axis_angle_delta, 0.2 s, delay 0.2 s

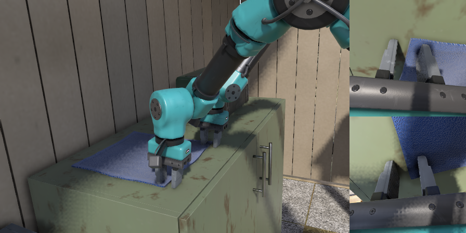R 636 -145 14, 9 -1 -100, 99 -13 9, 32. L 675 129 14, 9 -1 -100, 99 -13 10, 32. Camera 394 784 381, 35 -90 -28, -94 -34 -7

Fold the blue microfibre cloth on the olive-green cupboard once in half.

right position: 0.9 -0.1 -0.4; rotation: -0.30 -0.95 0.01 0.5; gripper: 0.0
left position: 0.8 -0.2 -0.3; rotation: -0.52 -0.86 -0.05 0.1; gripper: 0.0
